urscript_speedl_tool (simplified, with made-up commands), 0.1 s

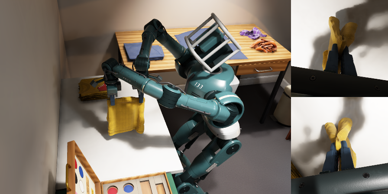R 7 857 1047, 0 100 -1, 19 -1 -98, 7. L -133 857 1021, 1 100 -1, -17 1 99, 7. Base. Camera 1100, 2 63 78, 100 -4 0

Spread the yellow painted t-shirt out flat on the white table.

right: speedl(in_tool([-0.003, 0.001, -0.099, 0.00, 0.00, 0.00]), a=5)
right: rq_move(242)
left: speedl(in_tool([-0.004, -0.002, -0.101, 0.00, 0.00, 0.00]), a=5)
left: rq_move(244)
set_base([0.000, 0.000, 0.00])
